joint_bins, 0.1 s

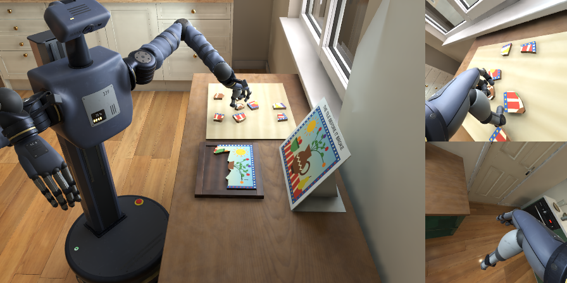R joints 108 78 -68 125 -91 95 -134, 420 -321 313, 0 0 -100, 100 0 0, 96, tips 15 -12 123, 21 106 124, 4 106 125, -13 107 122, -28 104 102. L joints 66 109 -82 127 52 -85 111, 302 570 74, 1 0 -100, -8 -100 0, 35, tips 15 -12 111, 15 -81 112, 7 -44 74, -10 -40 66, -22 -39 60. Torso joints 595. Base. Camera 1071 -532 891, -51 60 -61, 77 64 -1

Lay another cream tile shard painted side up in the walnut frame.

129 127 129 126 129 130 128 255 128 128 128 128 128 128 128 128 128 128 128 128 128 128 128 133 126 128 115 138 112 145 93 128 128 128 128 128 128 128 128 128 128 128 128 128 128 128 125 128 128 128
